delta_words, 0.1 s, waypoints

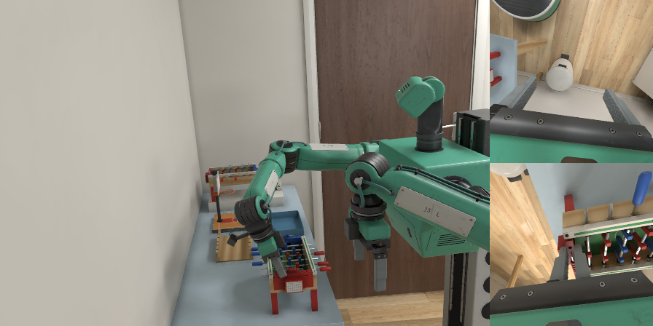R 47 646 1073, 34 94 1, -1 0 100, 11. L 214 478 777, 0 100 0, 7 0 -100, 110. Base. Camera 1550, -3 28 96, 100 9 0

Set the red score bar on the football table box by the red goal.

R down 2 tipaway 0 open 13 L right 0 tipaway 0 B500500500
